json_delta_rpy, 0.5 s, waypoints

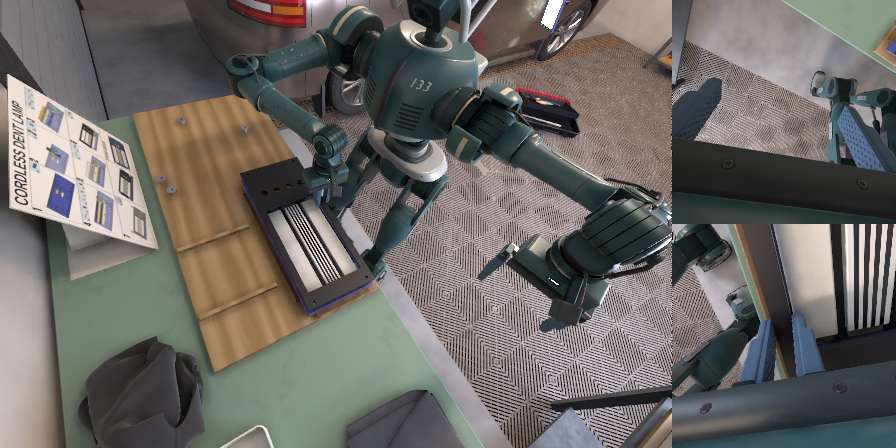R 336 0 889, 0 -1 -100, 97 -26 1, 17. L 352 479 1101, 0 0 -100, 0 -100 0, 110. Base. Camera 748 365 1564, -47 -34 -82, -71 69 12

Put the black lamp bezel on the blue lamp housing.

{"right": {"position": {"x": 1.8, "y": -0.8, "z": -3.7}, "rotation": {"roll": -0.1, "pitch": -0.6, "yaw": 0.0}, "grip": 0.00}, "left": {"position": {"x": -0.4, "y": 0.1, "z": 0.3}}}
